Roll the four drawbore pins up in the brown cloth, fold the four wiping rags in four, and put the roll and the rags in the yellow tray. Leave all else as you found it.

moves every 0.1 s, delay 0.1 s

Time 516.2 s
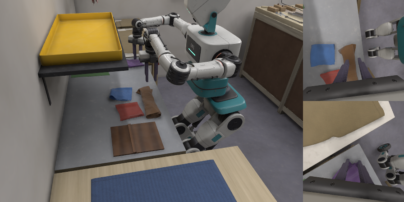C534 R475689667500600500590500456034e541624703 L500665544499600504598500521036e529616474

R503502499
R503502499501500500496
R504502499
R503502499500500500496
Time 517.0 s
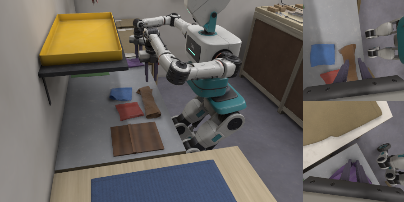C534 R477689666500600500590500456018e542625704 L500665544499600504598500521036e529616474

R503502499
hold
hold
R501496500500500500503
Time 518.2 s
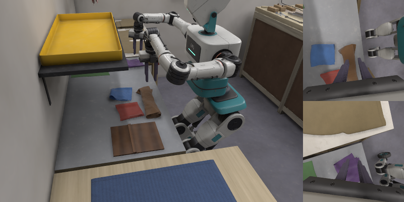C534 R474676663494600505598506481038e540622702 L500665544499600504598500521036e529616474

R486486487504482503505
R486490487504482503500
R485492487504482504506
R485495487504482504500
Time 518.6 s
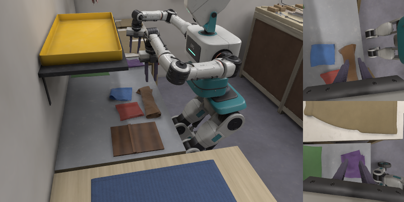C534 R469671658488599510599511509049e534617699 L500665544499600504598500521036e529616474

R485498488504482503506
R486500488504482503500
R486500488504482504507
R485500488504482504500
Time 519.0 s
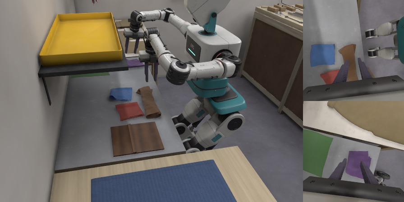C534 R463670653481597511593514533055e529615697 L500665544499600504598500521036e529616474

R484500488504482503506e493494495
R484501488504482503500e493493494
R484500487504482504506
R483500487504482504500
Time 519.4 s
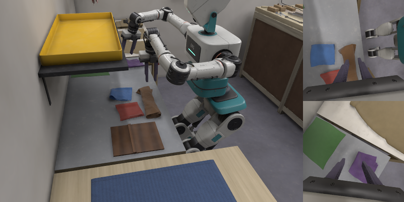C534 R456670648473596511580516559068e526612694 L500665544499600504598500521036e529616474

R483501487504483504506
R483501487504483503500
R482501487504482503507
R481501487504482504500
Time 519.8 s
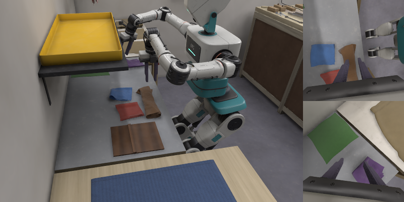C534 R449670642465593509560515579080e522611691 L500665544499600504598500521036e529616474

R481501487504482504506
R480502487504482504500
R479504487504482504505
R479506487504482503500
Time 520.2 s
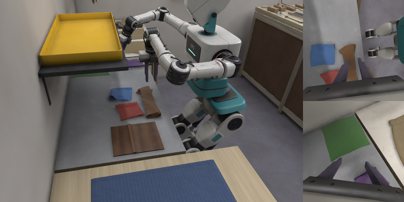C534 R439671635458591503532511594098e519611689 L500665544499600504598500521036e529616474

R478508487504482503505e491499492
R476511487504482504500e490500491
R476514487504482504505e489502490
R475515486504482504500
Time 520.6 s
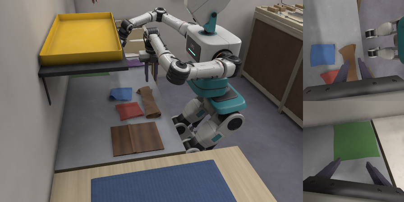C534 R430674630454589498508507599103e514611685 L500665544499600504598500521036e529616474

R475515487504483504500
R480513490503487503500
R486509493502491502500
R493504496
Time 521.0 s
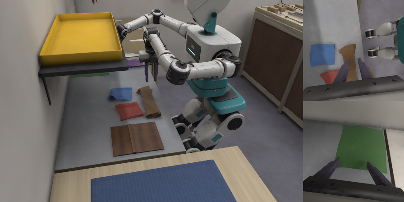C534 R419681624452587491481500598108e509613679 L500665544499600504598500521036e529616474

R498501499500499501503
hold
hold
hold
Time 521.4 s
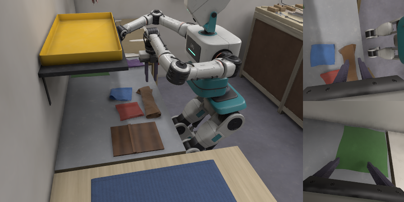C534 R418682624451587490479500598111e508613679 L500665544499600504598500521036e529616474

hold
R500504500
R499508500
R499510500
R500510499
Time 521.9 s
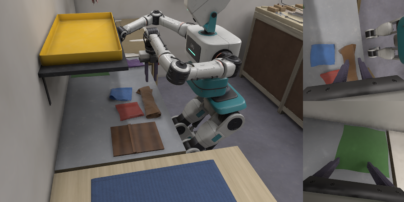C534 R418684624451586490479500598111e508614679 L500665544499600504598500521036e529616474

R500510500
R499509500
R499505500
hold
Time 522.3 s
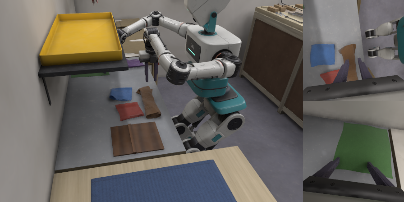C534 R418688623451586490479500598111e507616678 L500665544499600504598500521036e529616474

R500502500500500500497
hold
hold
hold
hold
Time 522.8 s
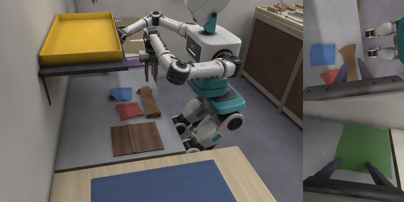C534 R418688623450586490479500598108e507616678 L500665544499600504598500521036e529616474

hold
R504502496500500499500
R507502490500500499503
R510502484500499499500
R513502480
R515502479501500498500
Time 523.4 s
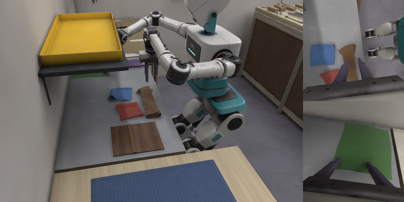C534 R420688620451586489479500598108e507615677 L500665544499600504598500521036e529616474

R515502479501500498497e495495492
R515502479500499498500e496495493
R516502480e496495493
R516502480
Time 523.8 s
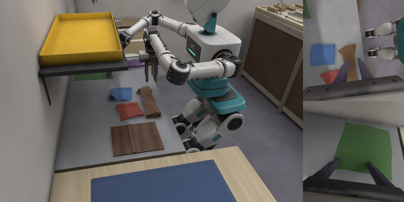C534 R425688612452587490478500598111e505614675 L500665544499600504598500521036e529616474

R516502480500500498500
R516502479
R517502479501499498500
R518502479501499498503
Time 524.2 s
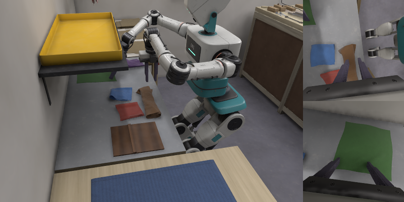C534 R433688602454588490478500598108e503612671 L500665544499600504598500521036e529616474

R518502478500499498500
R518502479500499497500
R518502480
R519502482501499498503
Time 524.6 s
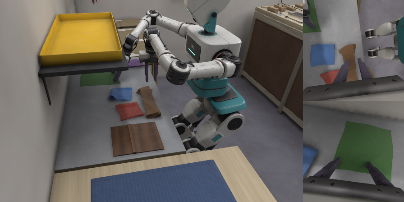C534 R440688594456589490477500597108e501611667 L500665544499600504598500521036e529616474

R519502485501499498497
R520502489500500497500
R521502492500500497500e499495495
R523502494501499497500
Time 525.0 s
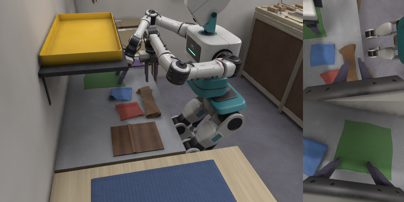C534 R448688587458590490477500597108e499610664 L500665544499600504598500521036e529616474

R525502495501499496500
R527502498501499496500
R527502500501500497500
R522502501501500497503
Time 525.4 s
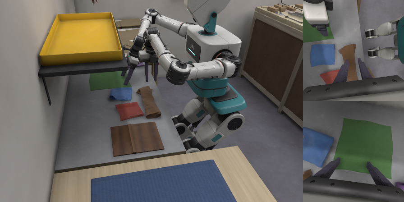C534 R458688585462592491475500597108e499608663 L500665544499600504598500521036e529616474

R516502501
R509502501
hold
R501502501500500499503
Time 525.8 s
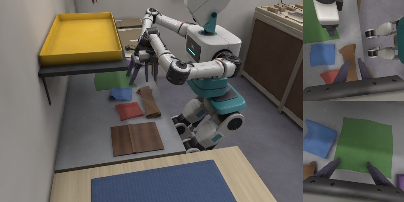C534 R465688586464593491475500597108e500608664 L500665544499600504598500521036e529616474

R500502501500500499497
hold
hold
hold
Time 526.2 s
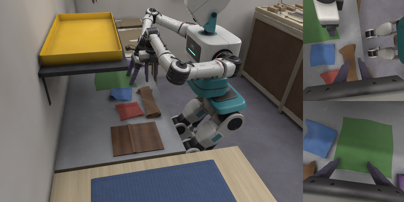C534 R465688586464593491475500597108e500608664 L500665544499600504598500521036e529616474

hold
R506502502500500499500
R512502503501500498500
R518502504501500497503
R522502505501500497500
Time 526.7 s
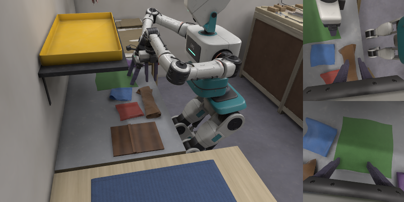C534 R468688586465593492475500597108e500607665 L500665544499600504598500521036e529616474

R524502505501500497500
R524502505501500497500e503496503
R524502506501500496497e503496503
R524502506501500496500e503498504
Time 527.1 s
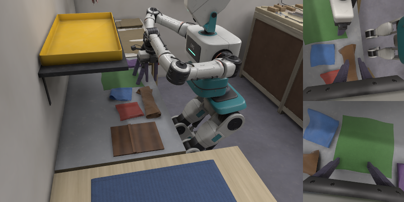C534 R477688588469595492475500597111e502607666 L500665544499600504598500521036e529616474

R523502506501500497500e502500502
R523502505501500497509e502499502
R519502504501500497500
R514502504
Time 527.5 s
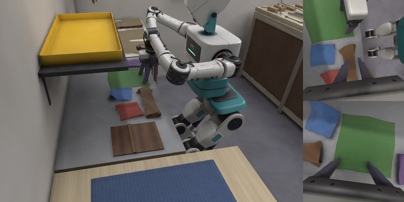C534 R487688590472596493475500597108e503606668 L500665544499600504598500521036e529616474

hold
R503502501
hold
hold
R501502500500500499500
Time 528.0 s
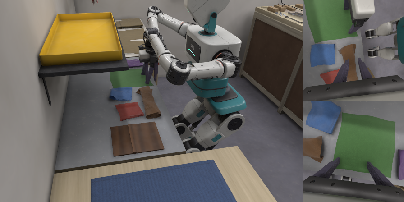C534 R490688591474596494475500597110e503606668 L500665544499600504598500521036e529616474

hold
hold
R500496501500500499497 L499500501
R499490502500501499490 L498500502
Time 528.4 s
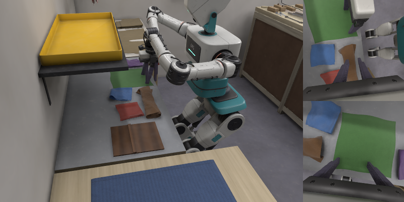C534 R490688591474596494475500597110e503606668 L500665544499600504598500521036e529616474

R496486504500502500493 L497500503
R495486506500505499486 L496500504
R493488508499511498500 L495501505
R492492509498515498489 L493502506499500500500
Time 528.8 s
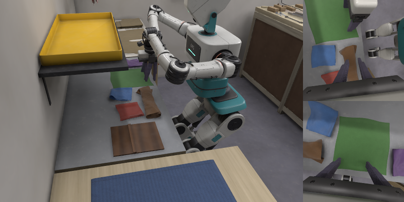C534 R489683593475597495481500598100e505604671 L499665545499600504598500521036e528616475

R491494511498517498500 L492503507
R490494513499518497491 L490503508
R489495515499518497500e505497506 L489504509
R488496515498518497493 L489504510
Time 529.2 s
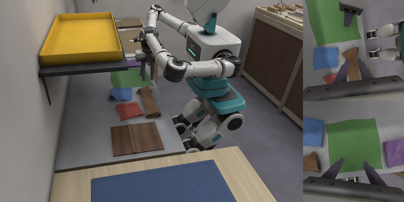C534 R485680598478598498504503600082e507604673 L496666548500600503598500521036e526616479

R489496515498518497500 L489504510
R489497516499517497493 L488506510
R488498515499517498500 L487506511499499500500
R487498514498518498494 L488506511
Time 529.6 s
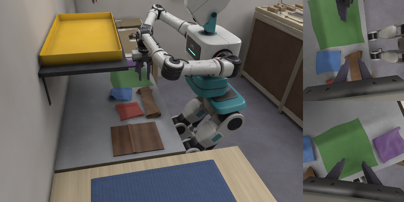C534 R480678605483599501534505594068e509604677 L490669553500600503598500521036e523616485

R488499513498518497500 L488506511
R489499512499517497495 L488506511
R489500510499517498500 L489507512
R490501509499518498495 L489508512
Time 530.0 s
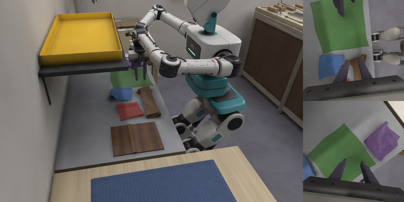C534 R474678611487599503558505581057e511605679 L485671558500600502598499522036e521617491

R490502509498518497500e500499499 L489508512
R489503508498518497495 L489508512499500500500
R489503507498517498500 L489509513
R489505506499517498496 L489511514
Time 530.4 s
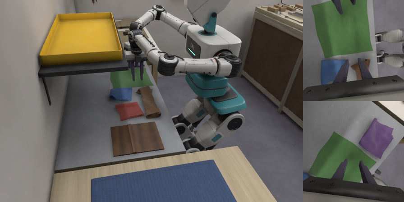C534 R470678614492600503576504565047e510606679 L480674563501600501598499522036e519619499

R489506506499518497500 L488512514
R489506505498518497495 L488512514
R489507505498517498500 L489512515
R490507504499516498500 L489512514
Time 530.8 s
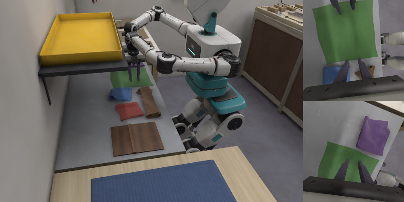C534 R465681617498600502592502539038e509607678 L475680570501600501598499522036e518621507

R492506503499513498500 L491510511499500501500
R494505502499509499500 L494507508
R497502501499505500500 L497503504
L499501501
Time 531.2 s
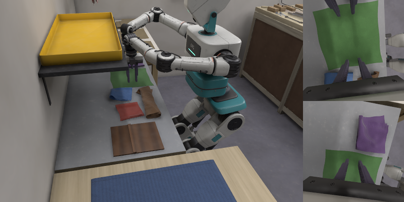C534 R462684618500600500598500522038e508609677 L472684574500600500598500522036e517623515

hold
hold
R499504500 L500504500
R499508500 L500508500
R500509500 L500509500
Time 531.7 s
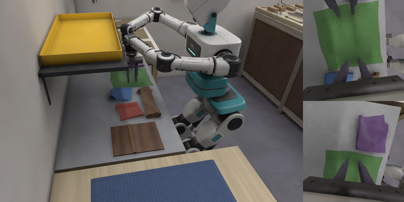C534 R462684618500600500598500521038e508609677 L471684574500600500598500522036e517623515

R500509500 L501508500
R500509500e499499498 L501509500e500501499
R499509500 L501509501
hold
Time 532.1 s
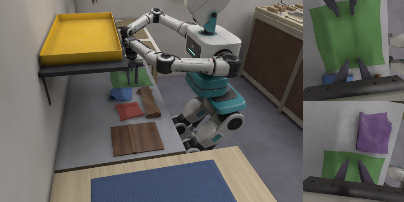C534 R462688618500600500598500521038e507610676 L472688574500600500598500522036e517625515

R500502500
R500502500500500500497 L500502500
hold
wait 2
R500501500500500500496
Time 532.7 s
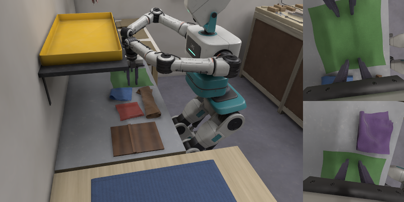C534 R461689618500600500598500521035e507610676 L472689574500600500598500522036e517625515

hold
R500502500500500500503
hold
hold
R500501500500500500494 L500502500500500499491
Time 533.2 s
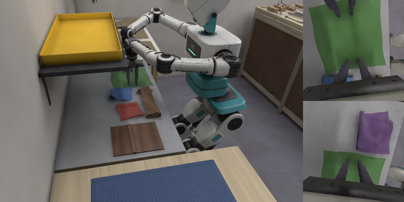C534 R461689618500600500598500521036e507610676 L472689574500600500598500522036e517625515

hold
hold
R500501500500500499491
L501502500500501500503
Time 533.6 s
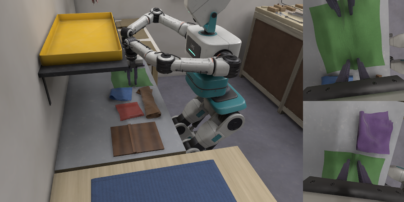C534 R461689618500600500598500521027e507610676 L472689574500600500598500522027e517625515

R499501500500500500503
hold
L500502500
R500501500500500500492 L500502500501500500492
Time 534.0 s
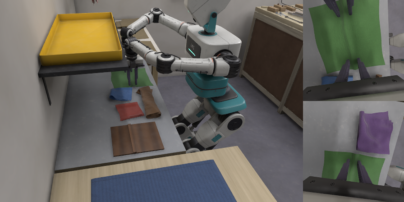C534 R461689618500600500598500521030e507610676 L472689574500600500598500521030e517625515

hold
L500502500500500499492
hold
hold
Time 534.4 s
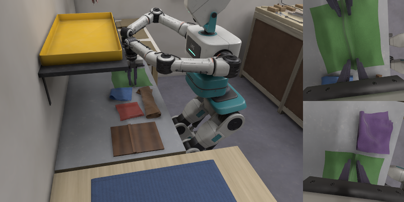C534 R461689618500600500598500521022e507610676 L472689574500600500598500521022e517625514

hold
R500501500500500500495 L500502500500500500494
hold
hold
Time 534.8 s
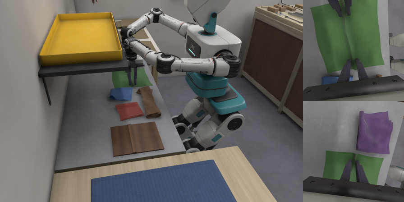C534 R461689618500600500598500521017e507610676 L472689574500600500598500521022e517625515

hold
R499501500500500500493 L500502500500500500494
hold
hold
